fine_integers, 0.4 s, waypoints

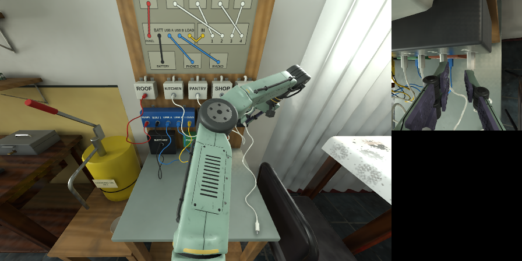R 820 -253 275, 35 39 -85, 0 -91 -42, 23. Base. Head 0 33. Camera 245 0 578, 84 0 -54, 0 -100 0
82004,-25257,27497,-26685,1085,-4840,2265,0,0,0,-1,5700

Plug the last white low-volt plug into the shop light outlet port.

82746,-22101,25895,-25325,1715,-6210,2266,13,-4,2,12,5700
